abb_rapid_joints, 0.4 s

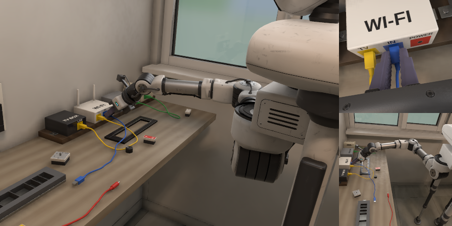R joints 71 96 -94 90 -99 42 20, 903 -230 51, 72 6 -70, 10 -100 1, 14. Torso joints 513. Base. Camera 78 659 519, 49 -80 -35, -83 -55 8
MoveAbsJ [70.7,95.6,-93.6,89.8,-99.0,42.3,19.7], vmax, fine, tool0;
g_MoveTo 13.9;
Set_torso [512.7];
Set_base [0.0,0.0,0.0];

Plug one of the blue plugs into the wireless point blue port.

MoveAbsJ [70.7,95.7,-93.6,89.7,-98.3,42.8,19.4], vmax, fine, tool0;
g_MoveTo 27.9;
Set_base [-0.2,0.0,0.0];
